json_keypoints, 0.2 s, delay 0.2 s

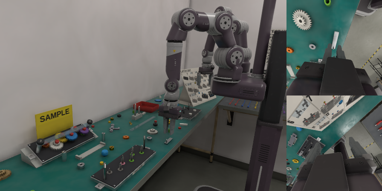R 290 -318 178, 0 0 -100, -60 -80 0, 94. L 249 383 57, 0 0 -100, -100 -3 0, 19. Base. Camera -110 1222 450, 50 -83 -24, -85 -52 4
{"right": {"points": [290.6, -318.1, 297.5, 324.2, -272.7, 177.3, 255.7, -363.8, 177.7]}, "left": {"points": [249.9, 383.3, 177.0, 229.8, 382.6, 57.1, 269.1, 383.9, 57.0]}, "base": [0.0, 0.0, 0.000]}

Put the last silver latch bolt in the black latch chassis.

{"right": {"points": [290.4, -318.1, 297.5, 324.1, -272.6, 177.3, 255.6, -363.7, 177.7]}, "left": {"points": [248.8, 383.8, 176.9, 224.8, 383.1, 56.8, 274.0, 384.8, 57.0]}}
